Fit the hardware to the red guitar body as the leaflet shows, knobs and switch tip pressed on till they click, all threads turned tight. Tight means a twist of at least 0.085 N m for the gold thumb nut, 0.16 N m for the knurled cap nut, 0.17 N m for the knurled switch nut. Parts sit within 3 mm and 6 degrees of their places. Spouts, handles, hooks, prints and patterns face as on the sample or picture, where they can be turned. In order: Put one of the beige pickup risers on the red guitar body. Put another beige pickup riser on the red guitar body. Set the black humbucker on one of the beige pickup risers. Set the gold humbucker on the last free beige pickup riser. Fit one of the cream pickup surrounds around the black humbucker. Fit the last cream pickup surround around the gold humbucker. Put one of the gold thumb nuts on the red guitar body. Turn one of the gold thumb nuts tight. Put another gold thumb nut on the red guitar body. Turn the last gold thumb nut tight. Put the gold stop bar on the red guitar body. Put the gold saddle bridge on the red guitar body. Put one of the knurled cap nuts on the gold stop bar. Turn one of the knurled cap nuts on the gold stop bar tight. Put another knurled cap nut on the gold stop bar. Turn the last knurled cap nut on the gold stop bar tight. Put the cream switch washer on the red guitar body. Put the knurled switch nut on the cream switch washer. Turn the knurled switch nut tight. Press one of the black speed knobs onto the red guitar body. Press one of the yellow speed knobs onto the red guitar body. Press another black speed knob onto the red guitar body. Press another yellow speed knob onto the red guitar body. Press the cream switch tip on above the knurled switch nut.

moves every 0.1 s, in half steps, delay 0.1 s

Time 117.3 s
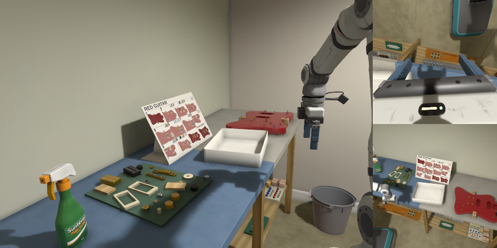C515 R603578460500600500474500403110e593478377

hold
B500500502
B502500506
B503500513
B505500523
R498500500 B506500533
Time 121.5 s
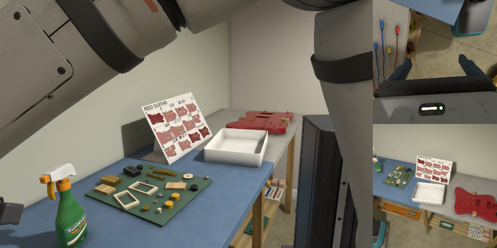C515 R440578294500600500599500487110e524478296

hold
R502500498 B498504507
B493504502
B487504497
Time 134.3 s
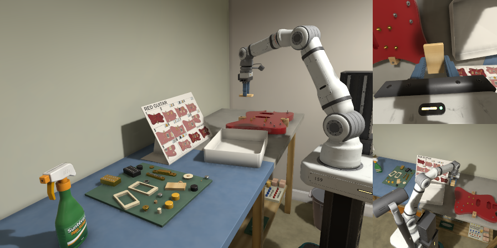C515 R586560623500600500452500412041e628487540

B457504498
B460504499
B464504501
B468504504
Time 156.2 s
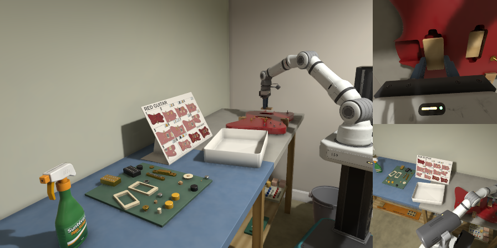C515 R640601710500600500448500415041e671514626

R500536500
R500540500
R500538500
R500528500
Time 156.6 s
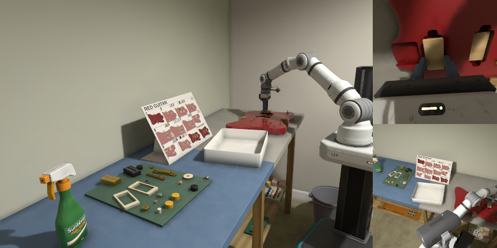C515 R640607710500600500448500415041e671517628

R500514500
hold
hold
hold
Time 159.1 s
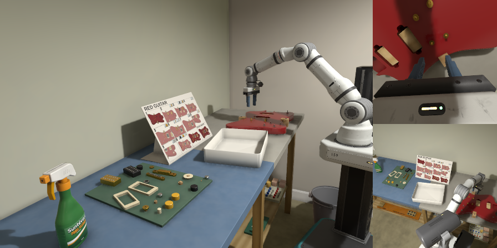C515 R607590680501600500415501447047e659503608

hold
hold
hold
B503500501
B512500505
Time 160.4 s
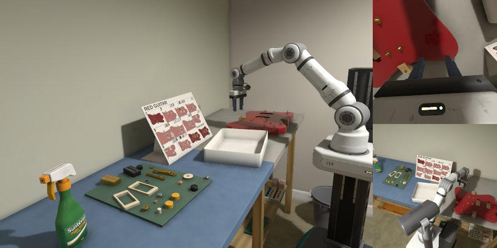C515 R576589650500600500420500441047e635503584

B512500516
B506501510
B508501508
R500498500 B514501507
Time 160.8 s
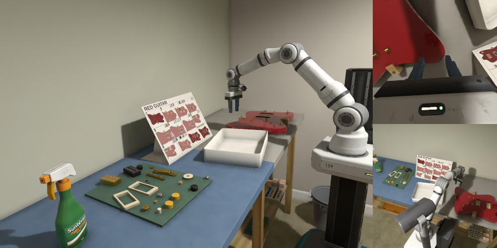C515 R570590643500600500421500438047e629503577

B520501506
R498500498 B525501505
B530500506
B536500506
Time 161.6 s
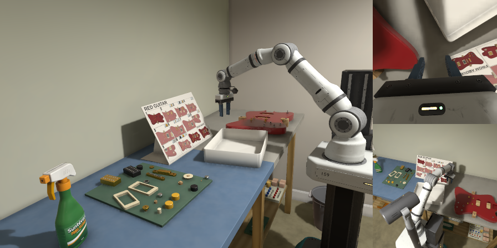C515 R551589621500600500423500437047e613503557

B556500512
B559500513
B562500514
B563501516
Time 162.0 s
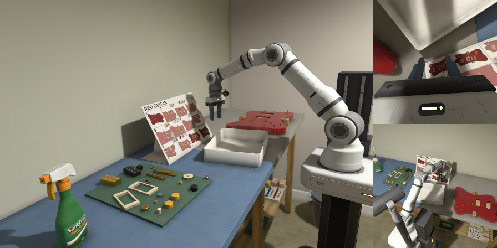C515 R535589601500600500424500435047e598503539

B565501517
B565501516
B565501516
B564501516
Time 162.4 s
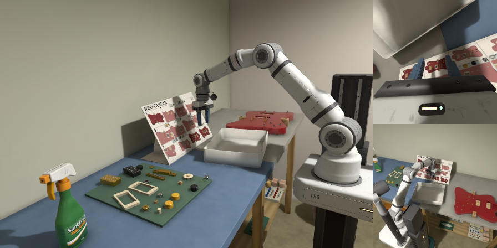C515 R516589577500600500425500434047e581503517

B563501515
B561502515
B559502515
B557502514
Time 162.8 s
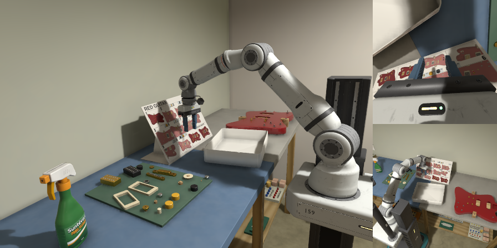C515 R498589553500600500427500432047e565503495

B554502512
B550502510
B545502509
B540502507
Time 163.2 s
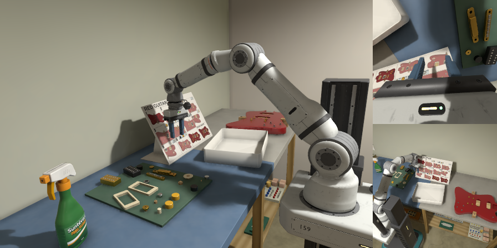C515 R483589532500600500429500430047e551503475

B535502505
B530502503
B525501501
B520501499
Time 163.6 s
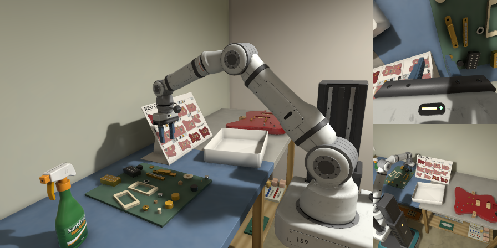C515 R473589518500600500430500428047e542503461

B514501499
B508501499
hold
hold
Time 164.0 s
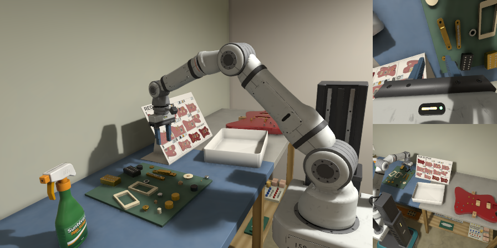C515 R471589514500600500430500428047e538503456

hold
hold
R481498493 B500500500
R457494489
R426494479
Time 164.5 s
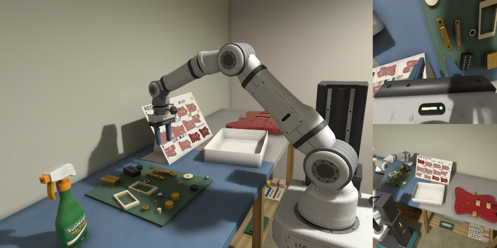C515 R470589514500600500430500428047e538504456

R406498475
R394522470500502500500
R390550470
R404572473
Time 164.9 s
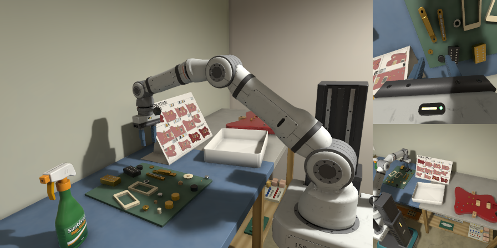C515 R452590509500600500430500429047e527514456

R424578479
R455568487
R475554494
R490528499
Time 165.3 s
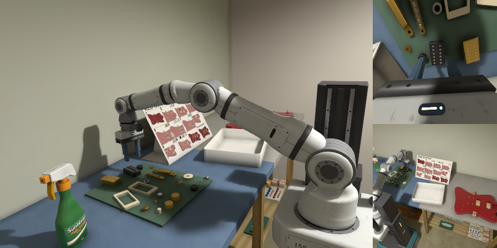C515 R436604505501600500430500429047e514532457

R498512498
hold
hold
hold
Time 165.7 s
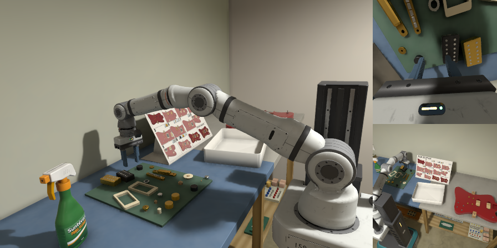C515 R435608504500600500430500429047e513534457

hold
R491496493500500502497
R483494483502500502497
R472492472502498502500
R468492468504496502500
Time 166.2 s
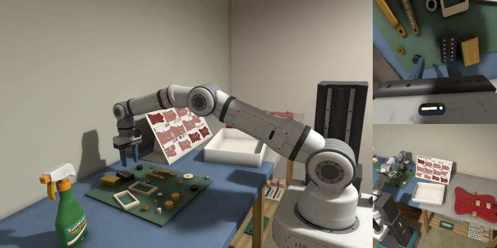C515 R433608503499600500430500429047e513534456

R472500474
R478506479502498502500
R489508491
hold
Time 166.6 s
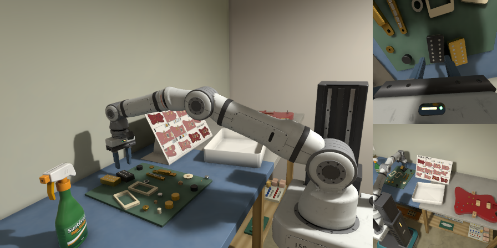C515 R428608497498600502431501428044e510536453

R500500500500500502500
hold
hold
R502512500
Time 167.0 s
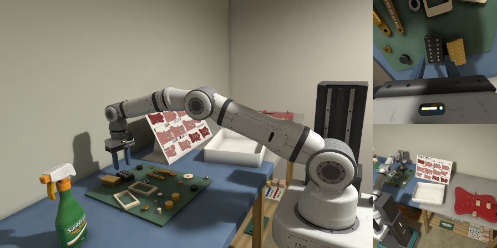C515 R427608497497600503431500428044e510536453

R502524500
R502534500
R500538500
R500534500
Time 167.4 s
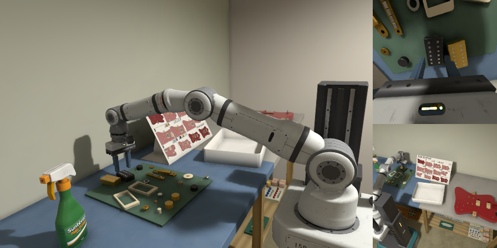C515 R427612497497600503431500428044e510536453

R500524500
hold
R500504500
hold
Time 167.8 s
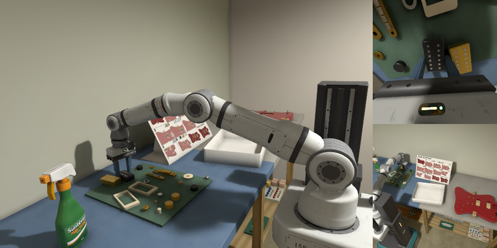C515 R427617497497600503431500428044e509538453

hold
R500500500500500500491
hold
hold
hold
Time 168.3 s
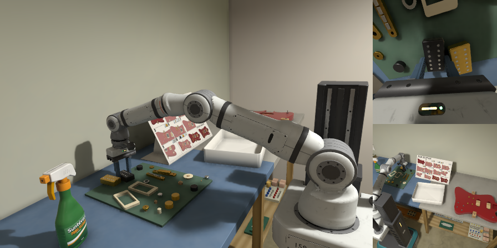C515 R427617497497600503431500428042e509538453

hold
R500500500500500500492
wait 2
R500480500
R504456502
R521430511500496500500
R544420521500492500500
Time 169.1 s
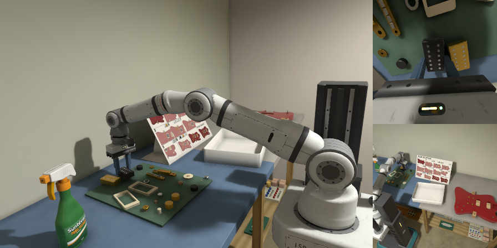C515 R428612497497600503431500427042e510537453

R575422537500488500500
R600430547500486500500
R614442554500486498500
R618452558500488498500
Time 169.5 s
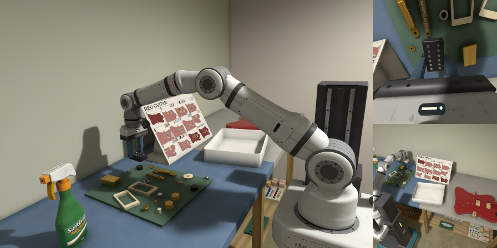C515 R444597505497600502438500422042e520520454

R619462560500488498500
R617468566500486500500
R613476572500486500500
R610486580500486498500
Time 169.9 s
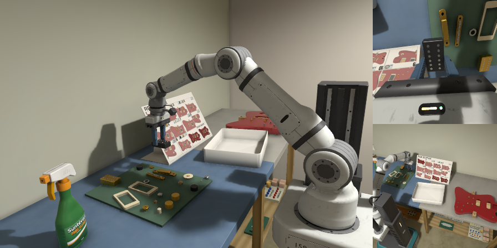C515 R468590518496600502446500416042e536506457

R603496591500486498500
R597504597500486498500
R594510602500488500500
R590514602500488500500
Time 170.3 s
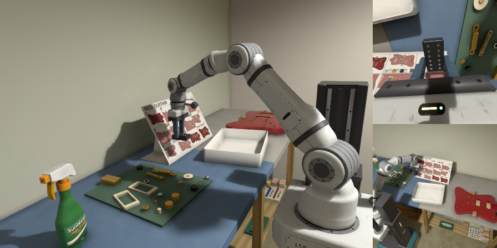C515 R489590536497600501454500411042e546503465

R583514598502488500500
R575512591502488500500
R561510574502490500500
R546508555500492500500
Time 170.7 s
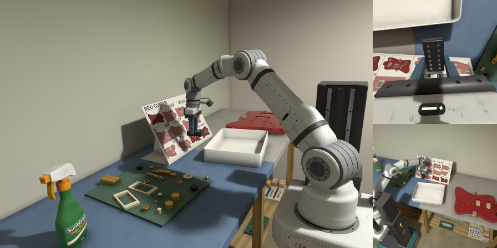C515 R506592556496600501462500408042e553509476

R524504530
hold
hold
hold
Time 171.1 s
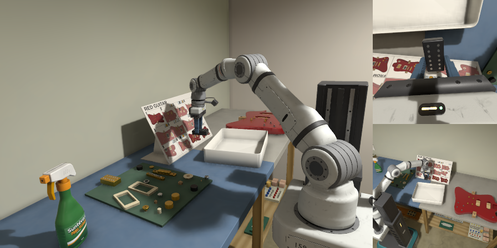C515 R510593561496600501464500407042e555513480

hold
hold
B498500500
B494500499
B490500498
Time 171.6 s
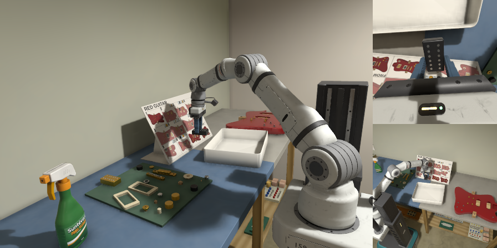C515 R511593561496600501464500407042e555512481

B486500497
B482500495
B478500493
B473500491
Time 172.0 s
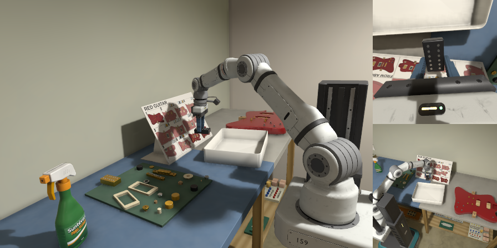C515 R514593567496600501464500407042e558512485

B470501490
B466501490
B463501491
B460502492
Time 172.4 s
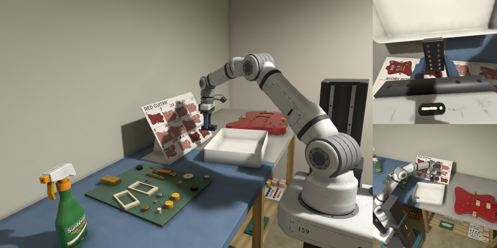C515 R525593580496600501462500408042e566512496

B457502492
B454502493
B452502494
B450502494
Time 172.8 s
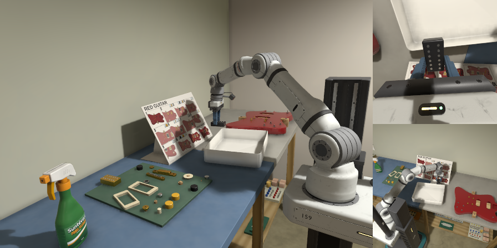C515 R539593597497600501459500409042e578512512

B448503495
B447503495
B447503495
B446503496
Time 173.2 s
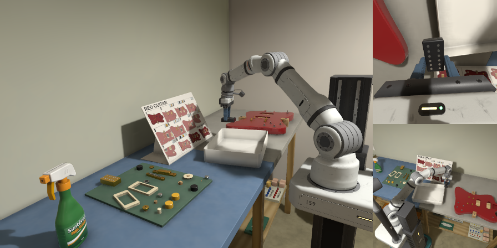C515 R557593617496600501456500410042e592512530

B446503496
B446503496
B446504496
B446504497
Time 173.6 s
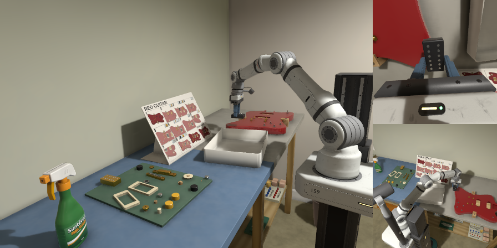C515 R575593636497600502453500412042e608512549

B448504498
B450504499
B452504500
B453504502
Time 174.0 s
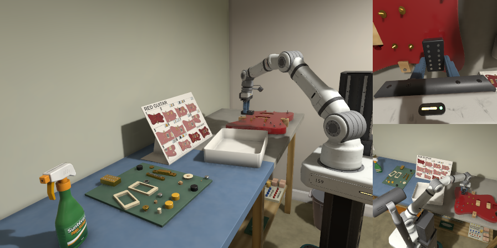C515 R594593655497600502450500413042e623512566

B456505502
B458505503
B462505505
B465505508
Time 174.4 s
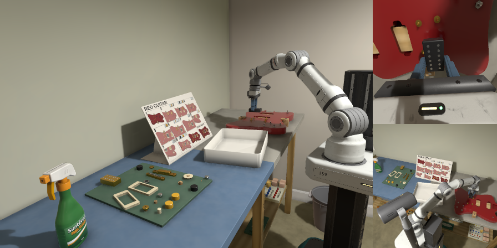C515 R610593670497600502448500415042e637512581

B468505508
B471505508
B475506509
B480506509
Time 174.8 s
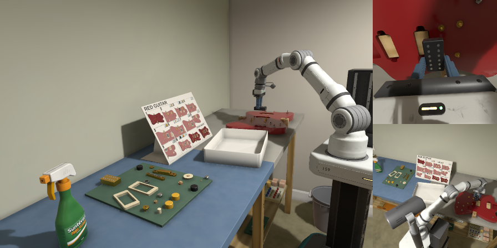C515 R621593680497600502446500416042e647512591

B484506509
B488506509
B492506509
hold
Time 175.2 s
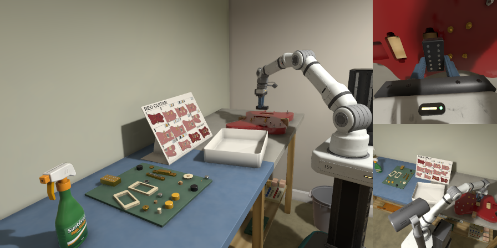C515 R625593684497600502446500416042e652512596

hold
hold
hold
hold
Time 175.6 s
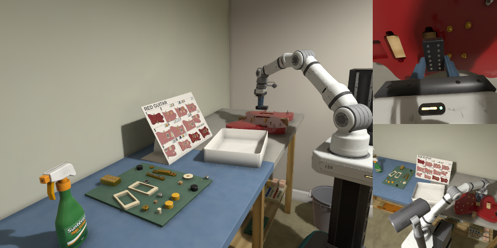C515 R624593683497600502447500415042e652512596

hold
hold
hold
R504510504 B500500500
R509522507
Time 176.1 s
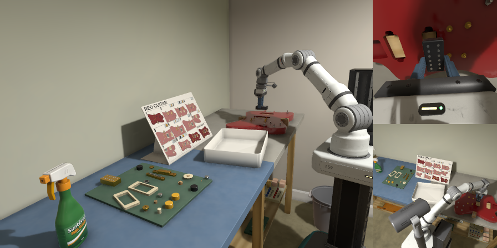C515 R623593683497600502447500415042e652512596

R513530509
R511528509500498500500
R506518506
hold
